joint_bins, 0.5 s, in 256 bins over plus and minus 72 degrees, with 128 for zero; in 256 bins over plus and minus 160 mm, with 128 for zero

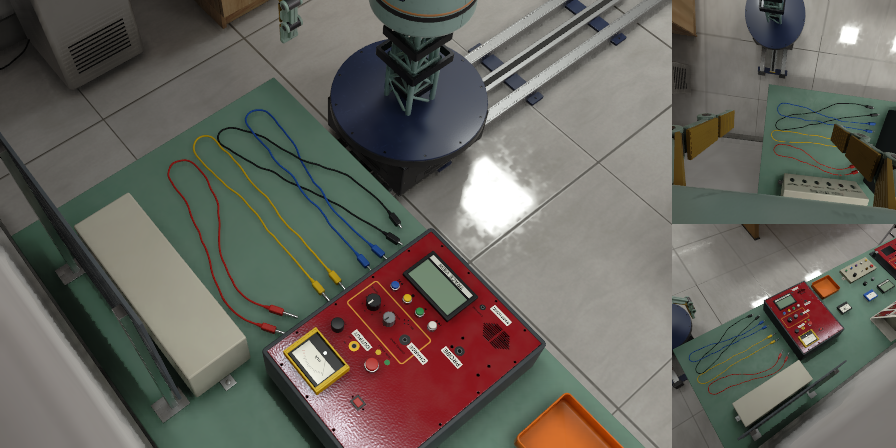R joints -15 19 119 0 42 15, 613 157 305, 0 0 -100, 0 100 0, 174. Torso joints 156. Base. Camera 1180 1069 1356, -32 -39 -87, -78 63 1

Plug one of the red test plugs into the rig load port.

120 139 114 128 130 112 145 128 128 128 128
